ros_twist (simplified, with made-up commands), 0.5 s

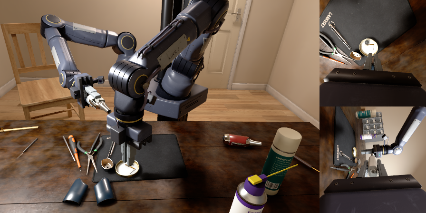R 480 139 128, 18 98 0, 0 0 100, 26. L 543 354 60, 0 -2 -100, -3 100 -2, 6. Camera 842 681 454, -69 -55 -47, -64 76 6

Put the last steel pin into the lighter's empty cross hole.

right_twist: {linear: {x: 0.000, y: 0.000, z: 0.000}, angular: {x: 0.00, y: 0.00, z: 0.00}}
right_gripper: {position: 0.000}
left_twist: {linear: {x: 0.000, y: 0.002, z: -0.039}, angular: {x: 0.01, y: 0.01, z: 0.02}}
left_gripper: {position: 0.008}
